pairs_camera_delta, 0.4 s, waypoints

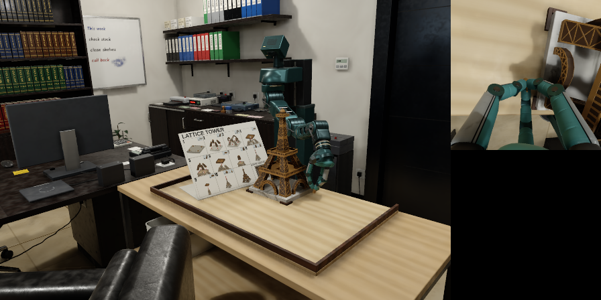R 372 149 1418, -19 96 21, -34 -27 90, 0, tips 0 -7 152, 7 4 153, -7 4 153. Base. Camera 594, -4 -96 -26

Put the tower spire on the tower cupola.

position x=+0 y=-11 z=-3 rotation rx=+0.1 ry=-0.3 rz=-0.4 thumb thumb_x=+0 thumb_y=+7 thumb_z=-4 index index_x=-10 index_y=-6 index_z=-6 middle middle_x=+10 middle_y=-6 middle_z=-6 | base forward=+0 left=+0 turn_left=+0.0
